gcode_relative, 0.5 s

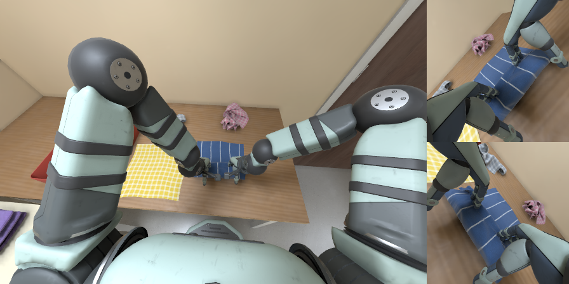R 376 -58 53, -24 6 -97, 94 26 -22, 80, tips 12 -7 104, 18 86 105, 4 86 105, -10 86 102. L 361 56 55, -22 -10 -97, -97 7 22, 80, tips 13 7 104, 18 -84 106, 3 -87 106, -11 -86 102. Base. Head 5 55. Camera 125 6 642, 57 5 -82, 9 -100 0

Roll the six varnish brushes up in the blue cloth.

T1 G91 G1 X5.9 Y0.1 Z-0.9
T2 G91 G1 X10.0 Y0.4 Z0.1 A0.0 B0.0 C0.0 S80.4
